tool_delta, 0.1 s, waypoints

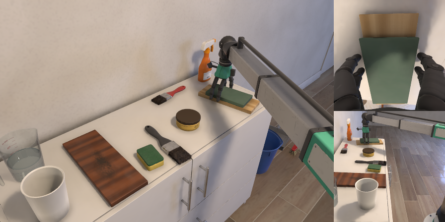R 274 676 1170, 0 100 0, 59 0 81, 126, tips 18 -71 146, 18 71 147, -18 70 147, -18 -71 147. Camera 708, 0 56 83, 100 0 0

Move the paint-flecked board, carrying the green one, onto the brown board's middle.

R500500512499500499500t500500500i500499500m500500500r500500500
